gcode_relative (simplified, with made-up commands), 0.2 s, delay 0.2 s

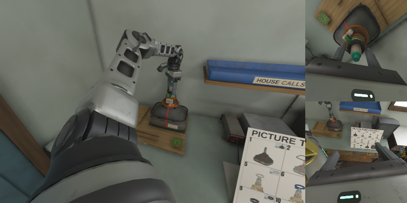R 211 -179 590, 57 61 -55, 81 -52 26, 110. L 433 608 257, 0 0 -100, 15 99 0, 59. Base. Head 66 31. Camera 76 82 546, 35 78 -51, 91 -41 0

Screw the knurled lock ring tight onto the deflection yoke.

T2 G91 G1 X0.3 Y0.1 Z0.2 A0.0 B0.0 C-0.3 S21.6
